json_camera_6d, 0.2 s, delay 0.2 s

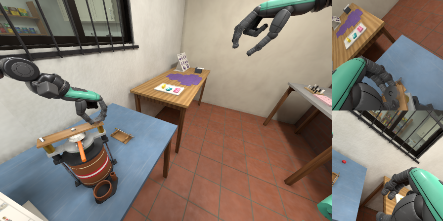R 234 -191 333, -32 65 69, -74 -63 25, 30, tips 15 24 124, 24 69 126, 6 69 125, -10 40 66, -22 39 59. L -263 30 420, -4 83 56, -62 42 -66, 19, tips 17 -27 124, 25 -62 125, 5 -61 124, -10 -43 56, -22 -42 51. Base. Head -19 27. Camera 568, 4 -83 -56
{"right": {"position": [0.234, -0.191, 0.333], "rotation": [-0.593, 0.431, -0.680, -0.739, -0.627, 0.247], "gripper": 0.030, "thumb": [0.015, 0.024, 0.124], "index": [0.024, 0.069, 0.126], "middle": [0.006, 0.069, 0.125], "ring": [-0.010, 0.040, 0.066], "little": [-0.022, 0.039, 0.059]}, "left": {"position": [-0.263, 0.030, 0.420], "rotation": [0.785, 0.374, -0.495, -0.619, 0.419, -0.665], "gripper": 0.019, "thumb": [0.017, -0.027, 0.124], "index": [0.025, -0.062, 0.125], "middle": [0.005, -0.061, 0.124], "ring": [-0.010, -0.043, 0.056], "little": [-0.022, -0.042, 0.051]}, "base": [0.000, 0.000, 0.000], "head": [-0.327, 0.474]}

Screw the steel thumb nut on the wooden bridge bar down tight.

{"right": {"position": [0.235, -0.191, 0.333], "rotation": [-0.593, 0.431, -0.680, -0.739, -0.627, 0.247], "gripper": 0.030, "thumb": [0.015, 0.024, 0.124], "index": [0.023, 0.070, 0.126], "middle": [0.006, 0.069, 0.125], "ring": [-0.010, 0.040, 0.065], "little": [-0.021, 0.039, 0.059]}, "left": {"position": [-0.262, 0.030, 0.420], "rotation": [0.756, 0.394, -0.523, -0.653, 0.404, -0.640], "gripper": 0.005, "thumb": [0.009, -0.061, 0.109], "index": [0.021, -0.044, 0.118], "middle": [0.005, -0.046, 0.117], "ring": [-0.010, -0.043, 0.056], "little": [-0.021, -0.041, 0.051]}, "base": [0.000, 0.000, 0.000], "head": [-0.326, 0.474]}
